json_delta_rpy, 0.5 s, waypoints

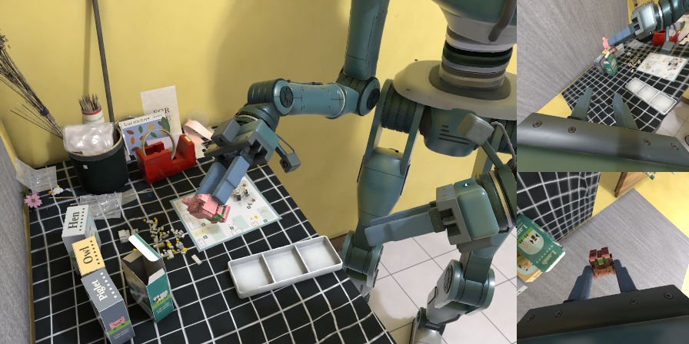R 529 -338 236, 97 -6 -25, 20 78 59, 39. L 542 -105 272, 23 -85 -48, -86 6 -51, 38. Camera 936 -106 665, -72 -28 -64, -37 93 0

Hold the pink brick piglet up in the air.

{"right": {"position": {"x": 37.2, "y": 83.0, "z": 24.3}, "rotation": {"roll": -8.3, "pitch": -33.5, "yaw": 8.0}, "grip": 0.27}, "left": {"position": {"x": 30.1, "y": -38.0, "z": -33.1}, "rotation": {"roll": -16.9, "pitch": 11.4, "yaw": 3.5}}}
